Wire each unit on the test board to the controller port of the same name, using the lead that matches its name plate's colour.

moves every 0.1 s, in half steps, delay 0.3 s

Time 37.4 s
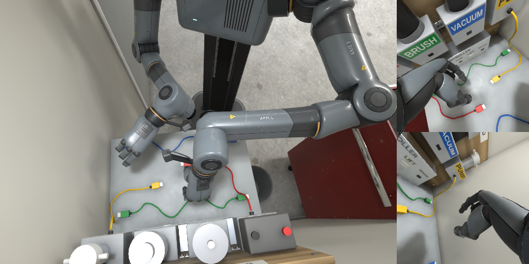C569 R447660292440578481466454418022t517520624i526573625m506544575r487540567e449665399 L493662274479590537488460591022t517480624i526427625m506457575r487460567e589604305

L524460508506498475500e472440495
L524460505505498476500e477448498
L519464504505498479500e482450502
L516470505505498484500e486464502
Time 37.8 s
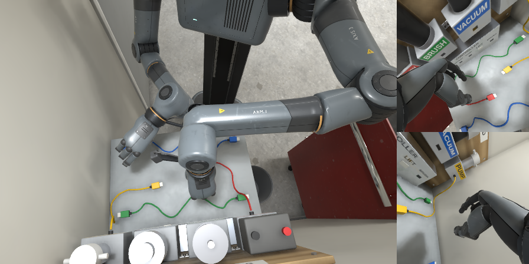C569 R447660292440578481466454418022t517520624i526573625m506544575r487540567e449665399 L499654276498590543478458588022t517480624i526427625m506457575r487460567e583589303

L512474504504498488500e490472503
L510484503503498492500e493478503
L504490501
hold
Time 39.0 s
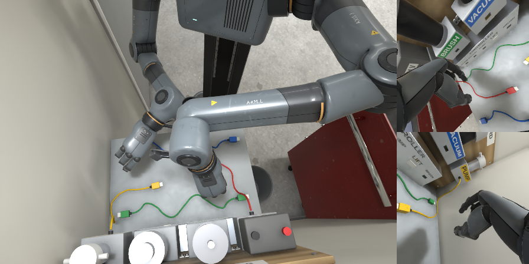C569 R445665287440577478477457413022t517520624i526573625m506544575r487540567e445664398 L510652275521590538473468591022t517480624i526427625m506457575r487460567e580581304

R497538453514470508500 L530562489479518478500
R505536445515472506500 L518564488478520479500e479520495
R515536439516472505500 L509562487480520480500e465522494
R517534436518472506500 L505558486480518480500
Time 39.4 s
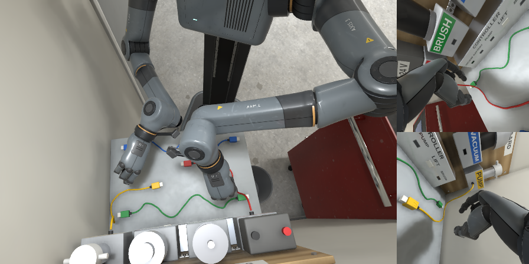C569 R442673278440576473499466406022t517520624i526573625m506544575r487540567e439661396 L520665272540590519483487598022t517480624i526427625m506457575r487460567e581585303

R515532435518474506500 L505554486480518480500
R512528442515476503500 L508546486481518482500
R506524455510480503500 L511536485483516485500
R497516470508484503500 L510524490490510490500
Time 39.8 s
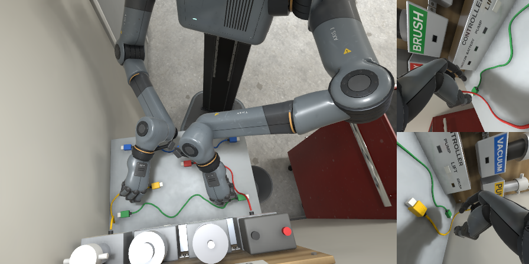C569 R445680264442577472519479404022t517520624i526573625m506544575r487540567e437656385 L522678268555584499497504600022t517480624i526427625m506457575r487460567e573591302

R495510484506490502500 L510514493493506493500
R495504494 L507506497495504496500
hold
hold
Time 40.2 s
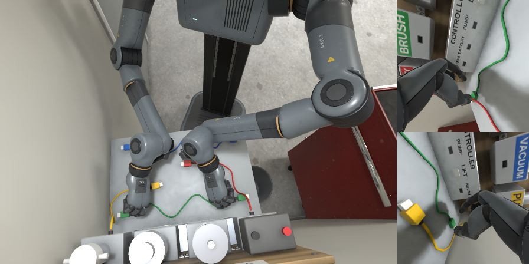C569 R445684256444577471531487406022t517520624i526573625m506544575r487540567e437653378 L524684265561578486506513599022t517480624i526427625m506457575r487460567e570595302

hold
hold
R502512494500506500500t500503500i500498500 L507512497500492500500t500497500i500502500
R501524488500514500500t500507499i499494499m500500498r500500499 L512524497500484500500t500493499i499506499m500500498r500500498
R498530482500522500500t500502500i500499500m500500499r500501500 L516534495500478500500t500498500i500501500m500499500r500500499
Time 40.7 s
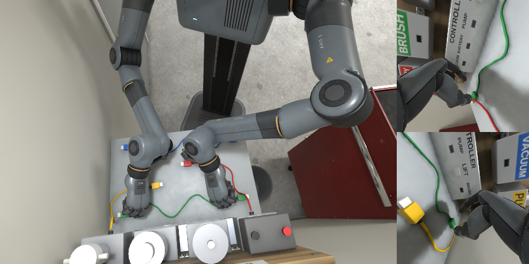C569 R445684256444578471531487406022t517520624i526573625m506544575r487540567e436652378 L524684265561578485507513599022t517480624i526427625m506457575r487460567e570595302

R495532479500526500500m500500501r500500501 L521536495500476500500r500500501e486526502
R487528481500526500500m500500501r500500501 L528532495500474500500t500502500i500498500m500500501r500500501
R476522485500526500500 L532524496500472500500
R474512488500524500500t500499500 L533514499500474500500
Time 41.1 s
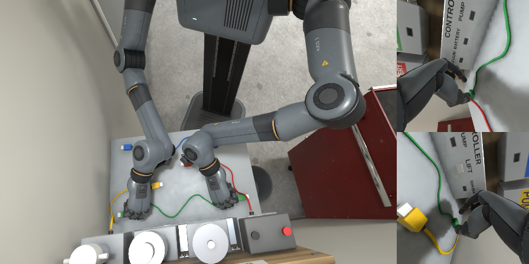C569 R444689253441578478519487403017t517524623i526570625m506544574r487540566e444653373 L527690265563578493494513599017t517476623i526430625m506456574r487460566e568601302

R476508492500518500500 L530510499500480500500
R485502497499510502500 L518504498500488500500
hold
R498502499
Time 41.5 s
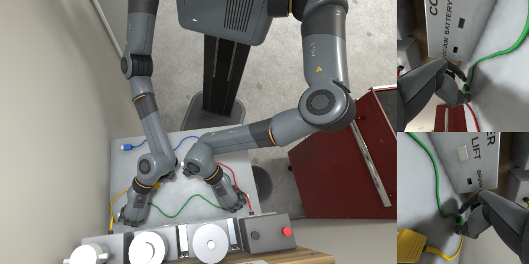C569 R439694250438578490500487401019t517522624i526571625m506544575r487540567e449651367 L534695264563578506475513596019t517478623i526429624m506456575r487460567e569605303

Rt500503500i500498500 Lt501498501i500501501
Rt500505500i499495500 Lt501496500i500503500
Lt501495500i500504500
Rt501505500i500495500 Lt501495500i500505500
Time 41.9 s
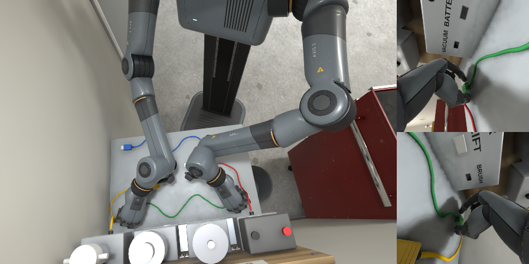C569 R438694250437577491498487401019t516522624i526571625m506544575r487540567e449650366 L536695264563578508471513595018t516477623i526429624m506456575r487460567e569605303

Rt501504500i500495500 Lt500496500
Rt500504500i499495500 Lt500497500i499505500
Rt500504500i499495500 Lt500496500i500506500
Rt500501499i500498499 Lt500496500i499507500
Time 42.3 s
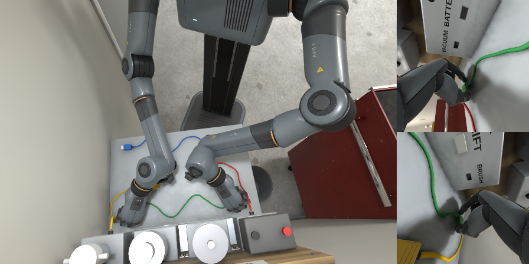C569 R438694250437577491498487401010t517528624i525566625m506544575r487540567e449650366 L536695264563578508471514595012t517472624i525432625m506456575r487460567e569605303

Rt501505499i500494498m500500499r500500499 Lt500496500i499507499
Rt501508498i499491497m500500497r500500497 L502504501t500496499
Rt501505499i500494499 Lt501492498i499511497m500500498r500500498
Rt501504499i500495499m500500497r500500497 Lt502488496i499515495m500500497r500500497
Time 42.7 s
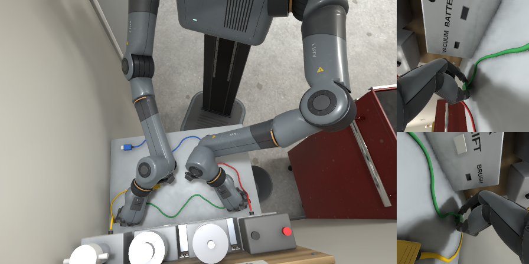C569 R438694250437577491498486401008t517530624i525563625m506544575r487540567e449650366 L536694264563578507471514595007t517469624i525435626m506456575r487460567e569605303

Rm500500497r500500497 Lm500500497r500500497
Rt501504499m500500497r500500497 Lt502489497m500500497r500500497
Rm500500497 Lm500500497r500500497
Rt501505499m500500497r500501498 Lm500500497r500500497
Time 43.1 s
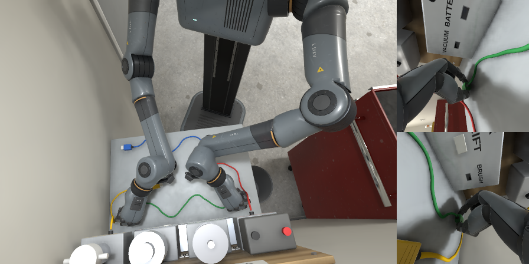C569 R438694250437577491498486401007t516530623i525563625m506544571r487540563e449650366 L536694264563578507471514595005t516468623i525437626m506456573r487460564e569605303

Rt501506499i499494498r500501498
Rt501504499i500496498 Lm500500497r500500497
Rt501505499i499494498 L498502503t503487497i499516495m500500497
Rt501506498i499493498m500500499r500501499 L492492511t503483495i499519493m500500497r500499498
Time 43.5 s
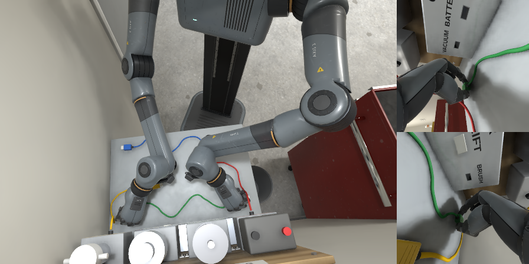C569 R438694250437577491498486401007t516530623i525563625m506544567r487541560e449650366 L536694264563578507471514595005t516468623i525437626m506456569r487460561e569605303

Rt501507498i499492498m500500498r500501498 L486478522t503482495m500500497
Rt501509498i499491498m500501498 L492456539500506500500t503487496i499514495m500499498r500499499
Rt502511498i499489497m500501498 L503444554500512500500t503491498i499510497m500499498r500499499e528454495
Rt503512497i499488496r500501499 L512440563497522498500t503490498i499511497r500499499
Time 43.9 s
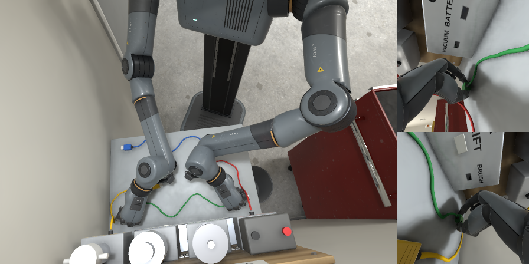C569 R438694250437577491498487401007t516530623i525562625m506544566r487542559e449650366 L535693266563578508472513595005t515468624i525438625m506456565r487459558e569604303

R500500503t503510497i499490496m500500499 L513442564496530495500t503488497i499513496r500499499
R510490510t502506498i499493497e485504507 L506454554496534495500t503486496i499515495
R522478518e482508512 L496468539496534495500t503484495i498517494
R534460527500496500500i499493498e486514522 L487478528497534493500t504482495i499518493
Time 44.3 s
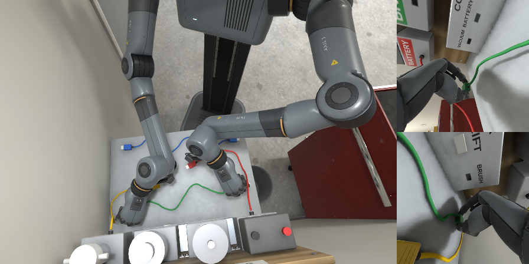C569 R438694250437577491498487401006t516531623i525562625m506545564r486543557e449650366 L536681277563577498484515598006t515469624i525438626m506455563r487458557e577594302

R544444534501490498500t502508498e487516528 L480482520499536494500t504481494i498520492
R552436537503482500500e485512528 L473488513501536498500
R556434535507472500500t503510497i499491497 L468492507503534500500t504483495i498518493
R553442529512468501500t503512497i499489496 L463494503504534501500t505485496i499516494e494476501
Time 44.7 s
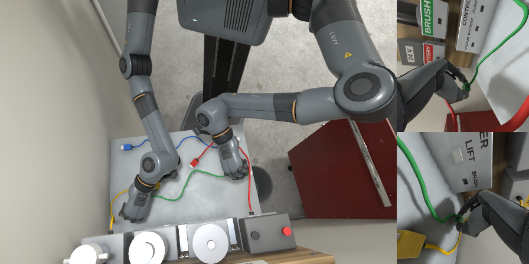C569 R444687255438578489500487401007t516530623i525562624m506545564r486543557e445653371 L534675285563574479512517598005t514468624i525438626m506455563r486457557e578588302

R545450523513468502500t503513497i499487496 L460494504506536502500t504490498i499511497
R543454516513466499500t503515496i499486495 L465492504505532504500t504491498i499510497
R541458512513466499500t504516495i499484494 L474492506503526502500
R541462512514468501500t504516495 L484490505502520501500
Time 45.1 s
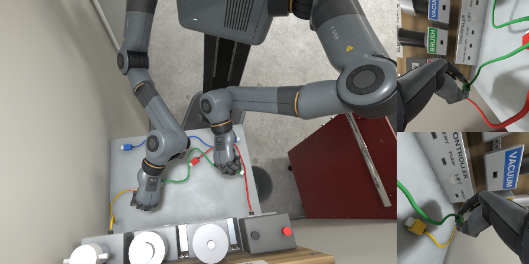C569 R456675262441578481521493403006t516531623i525562624m506545564r486543557e442653375 L527673286556575465538515591005t514468624i525439625m506455563r486457557e578583303

R539464511516468499500 L491492506502512501500
R537466507515468496500 L495496504502506501500
R537468507514468495500
R538466505512468497500 L500500500
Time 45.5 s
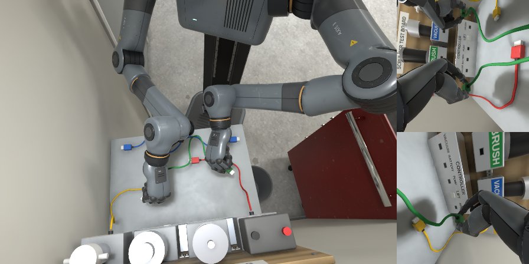C569 R465666264446580475545503411006t516531623i525562624m506545564r486543557e439651373 L521671287548576457554513583006t514469624i525438626m506455563r486457557e579581303

R541466505511466495500
R542466503510466493500
R545466503509468491500
R549466501503468490500
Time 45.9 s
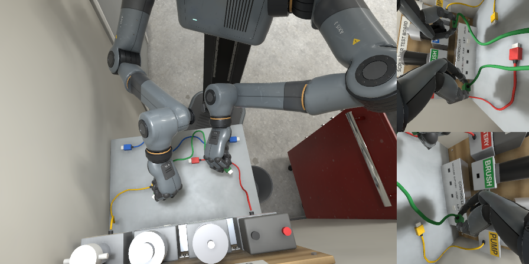C569 R474658266455584470567509426006t516531623i525562624m506545564r486543557e437646368 L520671287547577456555513582006t514469624i525438626m506455563r486457557e579581303

R551466497498466489500
R551468495494468488500
R551468495488470489500
R550474492484470488500
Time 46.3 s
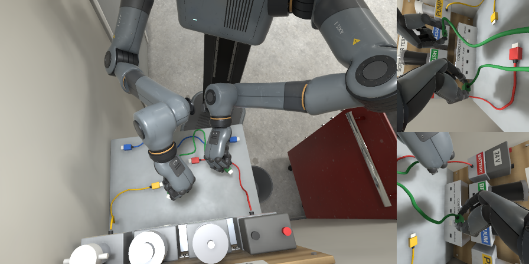C569 R485651266469588464584507446006t516531623i525562624m506545564r486543557e438643364 L521671287547577456555513582006t514469624i525438626m506455563r486457557e579581303

R547478490481472489500
R541482488480474490500
R535486486480472493500
R523492485484474495500
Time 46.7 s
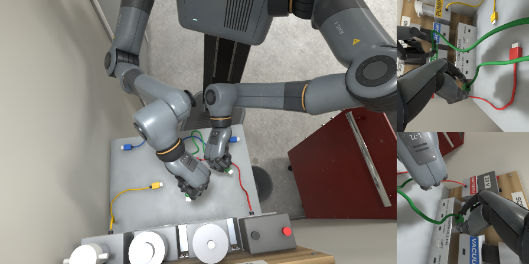C569 R497645264487586450594495467006t516531623i525562624m506545564r486543557e439642362 L521671287547577456555513583006t514469624i525438626m506455563r486457557e579581303

R513496485490476497500
R507500487496482499500
R503502492498488499500
Rt505513496i499487495
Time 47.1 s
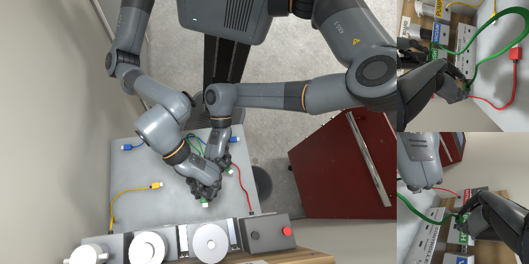C569 R504642260502578438599488488006t516531623i525562624m506545564r486543557e439641361 L521671287547577456555513583006t514469624i525438626m506455563r486457557e579581303

R500498500500498500500t504508498i499492497m500500499r500500499
Rt504507498i499493498
hold
hold
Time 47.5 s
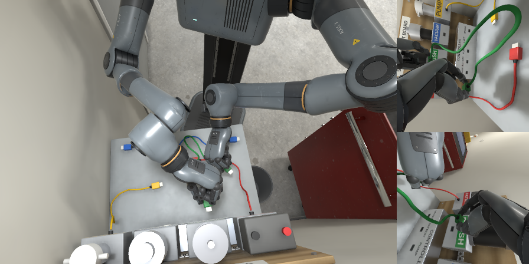C569 R505642259507578437599488496006t516531623i525562624m506545564r486543557e439640360 L521671287547577456555513583006t514469624i525438626m506455563r486457557e579581303

Rm500500501r500500501
R500504500501500498500t502511497i499489496
R500512497503500500500t502513496i499486495
R497522493507502500500
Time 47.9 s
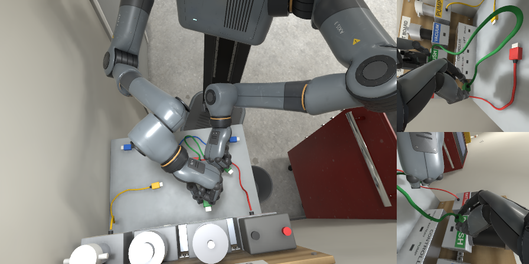C569 R505642258507578437599488496007t518530623i525562625m506545563r486543556e439640360 L521671287547577456555513583006t514469624i525438626m506455563r486457557e579581303

R494530491508502499500
R494534488508502499500
R494532488509502501500
R495522489507502500500
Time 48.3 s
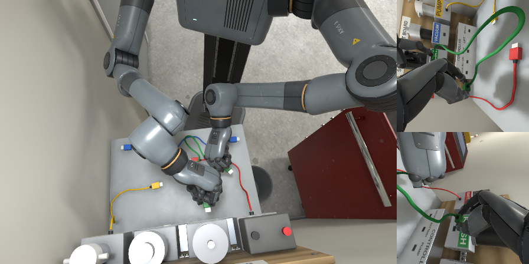C569 R505645258507580440599487495006t517531623i525562624m506545564r486543557e440640360 L521671287547577456555513583006t514469624i525438626m506455563r486457557e579581303

R498512489506502499500
R500506490
R501502496502500501500
hold
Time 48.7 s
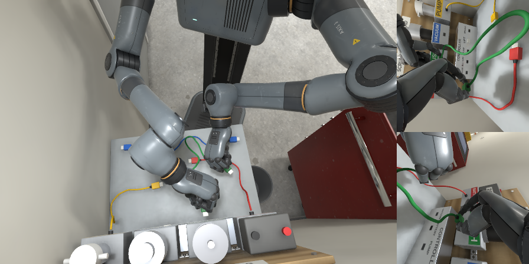C569 R504652255507583445599488493006t517531623i525562624m506545564r486543557e441639358 L521671287547577456555513583006t514469624i525438626m506455563r486457557e579581303

R500498500
Lt502490498
hold
hold
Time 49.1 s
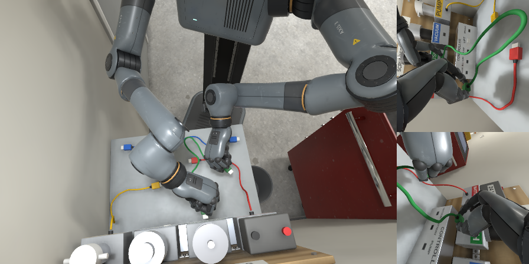C569 R504652254506584446599488493006t517531623i525562624m506545564r486543557e442638357 L521671287547577456555513583006t514469624i525438626m506455563r486457557e579581303

hold
hold
R500500497502502494500
R497498493503504490500
R499498492500502493500
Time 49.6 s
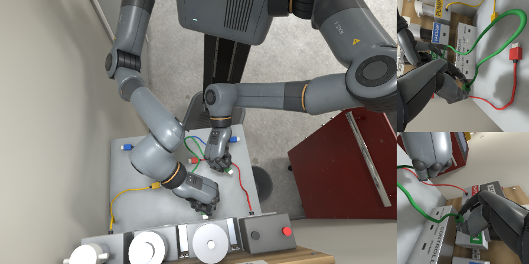C569 R504652254506584446599488493006t517531623i525562624m506545564r486543557e442638357 L521671287547577456555513583006t514469624i525438626m506455563r486457557e579581303

R500500493
R500500493
R501500491
R501500488t503515496i499485495
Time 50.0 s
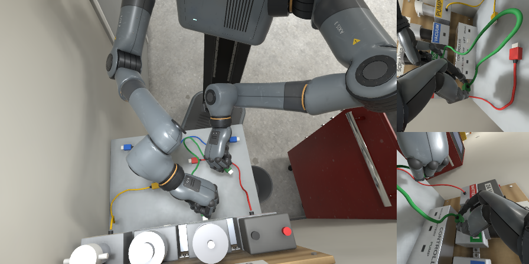C569 R503652253510584446598483491006t517531623i525562624m506545564r486543557e443638357 L521671287547577456555513583006t514469624i525438626m506455563r486457557e579581303

R501502486t503518495i499482494
R501504486t503521493i499480492
Rt503524491i498477490
Rt504527490i498475488
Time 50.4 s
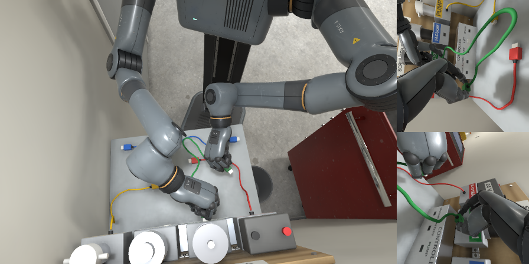C569 R504652251510584447598483491006t518531623i525562624m506545564r486543557e443637356 L521670287547577456555513582006t514469624i525438626m506455563r486457557e579581303

Rt504529488i498472486
hold
R500502490t505532486i498471485
R499502487t506537482i497466480
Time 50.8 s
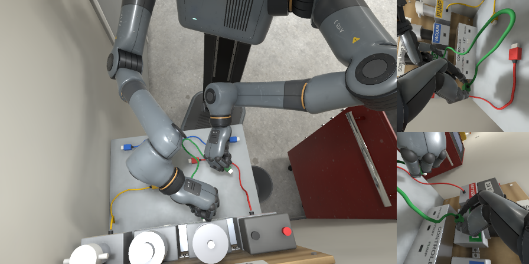C569 R504652251510584447598483491006t517531623i525561624m506545564r486543557e444637356 L521670288547577456555513582006t514469624i525438626m506455563r486457557e579581303

R499502484i497465480
R501504481t507537482
R502506477
R503506475
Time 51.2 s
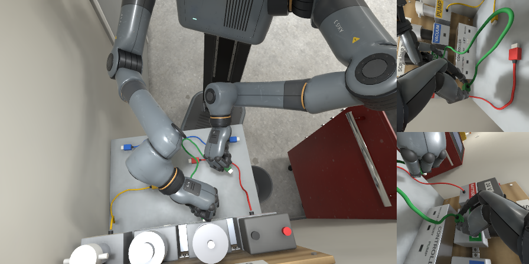C569 R504652251510584447598483491005t516532623i525561624m506545564r486543557e444637355 L520670288547577456555513582006t514469624i525438626m506455563r486457557e579581303

R502506474
hold
R502506474
hold
